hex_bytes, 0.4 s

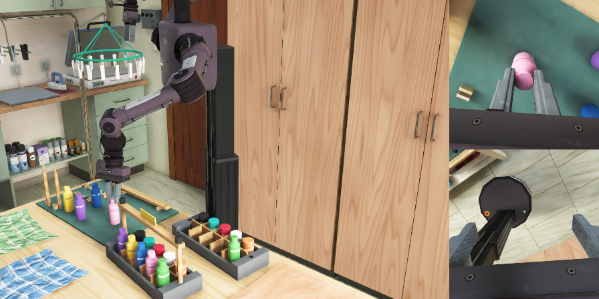R -436 262 2198, -9 99 -10, -39 6 92, 110. L -392 727 1487, -6 99 -16, -94 0 35, 21. Base. Camera 827, 0 34 94, 100 0 0

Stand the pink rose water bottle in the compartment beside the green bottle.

8008008008008008000008377BF734800800800D72800800800
